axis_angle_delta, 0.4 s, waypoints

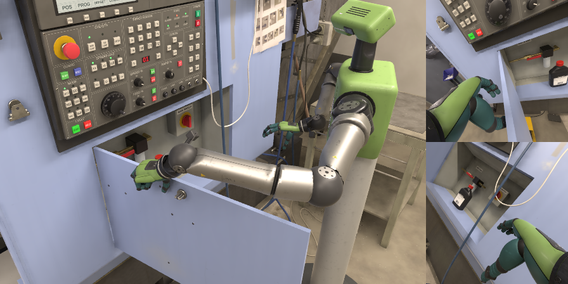R 358 -203 199, 51 9 -85, 84 15 52, 96, tips 15 -12 123, 21 105 124, 4 107 125, -13 107 122, -28 104 102. L 562 570 440, 18 -25 -95, -98 -4 -17, 53, tips 15 -13 124, 24 -80 126, 7 -81 126, -10 -41 66, -21 -39 60. Camera 99 1254 1069, 32 -80 -51, -93 -36 -1

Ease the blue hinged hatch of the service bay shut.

right position: 0.0 0.0 0.0; thumb: 0.0 0.0 0.0; index: 0.0 0.0 0.0; middle: 0.0 0.1 0.0; ring: 0.0 0.0 0.0
left position: -0.6 -3.7 -0.3; rotation: 0.11 -0.99 -0.08 4.6; gripper: 5.3; thumb: 0.0 0.1 0.1; middle: 0.0 0.0 0.0; ring: 0.0 0.0 0.0; little: 0.0 0.0 -0.1
